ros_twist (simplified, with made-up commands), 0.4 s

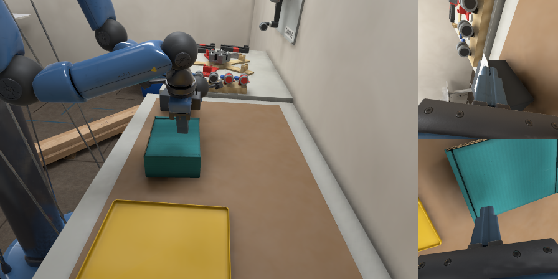R 461 -76 160, 0 26 -97, 0 97 26, 0. L 460 344 100, -12 90 -42, 5 -42 -91, 0. Base. Camera 530 -688 512, 1 85 -53, 100 3 5

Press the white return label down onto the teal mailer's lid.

right_twist: {linear: {x: 0.000, y: 0.000, z: 0.000}, angular: {x: 0.00, y: 0.00, z: 0.00}}
right_gripper: {position: 0.000}
left_twist: {linear: {x: 0.000, y: 0.001, z: 0.144}, angular: {x: 0.00, y: 0.00, z: 0.00}}
left_gripper: {position: 0.000}
cmd_vel: {linear: {x: 0.000, y: 0.000}, angular: {z: 0.000}}
